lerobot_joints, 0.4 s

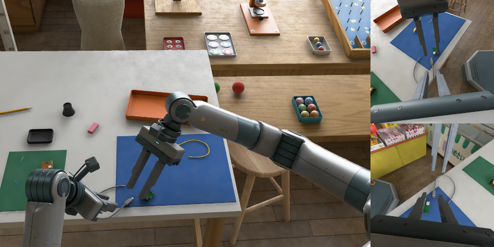R joints 62 14 -50 82 -97 87 -43, 652 63 41, -10 62 -78, 99 15 -1, 37. L joints 54 34 -34 99 82 -97 147, 645 160 71, 9 -54 -84, -99 -15 -1, 22. Torso joints 571. Camera 79 441 1015, 51 -48 -72, -64 -77 6
{"right_j1.pos": 62.0, "right_j2.pos": 14.3, "right_j3.pos": -50.0, "right_j4.pos": 82.2, "right_j5.pos": -96.5, "right_j6.pos": 86.8, "right_j7.pos": -43.0, "right_grip.pos": 29, "left_j1.pos": 54.4, "left_j2.pos": 34.2, "left_j3.pos": -33.9, "left_j4.pos": 99.3, "left_j5.pos": 81.5, "left_j6.pos": -97.0, "left_j7.pos": 147.0, "left_grip.pos": 17, "t1.pos": 571.0}

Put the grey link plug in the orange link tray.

{"right_j1.pos": 61.0, "right_j2.pos": 13.6, "right_j3.pos": -48.9, "right_j4.pos": 80.7, "right_j5.pos": -95.9, "right_j6.pos": 84.6, "right_j7.pos": -44.7, "right_grip.pos": 29, "left_j1.pos": 55.2, "left_j2.pos": 38.6, "left_j3.pos": -31.3, "left_j4.pos": 99.1, "left_j5.pos": 85.6, "left_j6.pos": -99.8, "left_j7.pos": 145.0, "left_grip.pos": 54, "t1.pos": 571.0}
